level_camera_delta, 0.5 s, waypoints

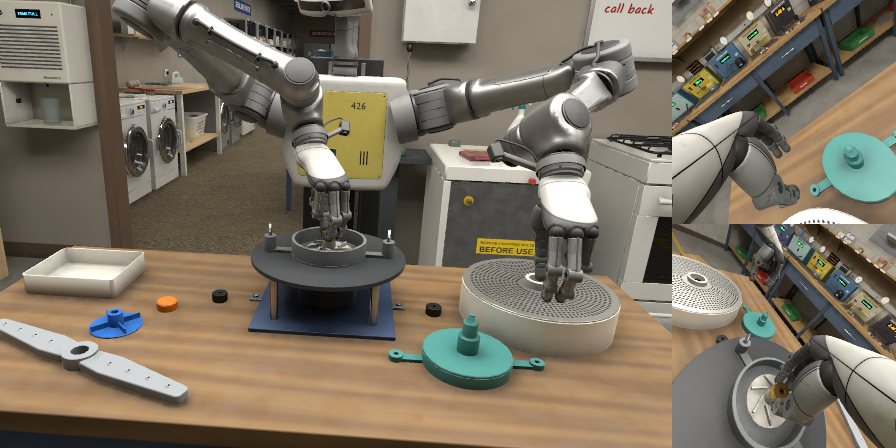R -2 280 832, -1 100 0, 41 1 -91, 19, tips 15 32 134, 26 67 135, 6 66 135, -11 47 60. L 307 283 643, 0 100 0, 6 0 100, 49, tips 13 -18 134, 26 -83 136, 7 -84 136, -11 -44 71. Base. Camera 1245, 1 31 95, 100 -4 0

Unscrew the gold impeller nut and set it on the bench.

R500494501500485499486t499520494i498490497m500489496r500500500 L501500500500500500501t500500500i500500500m500500500r500500499 B499501500
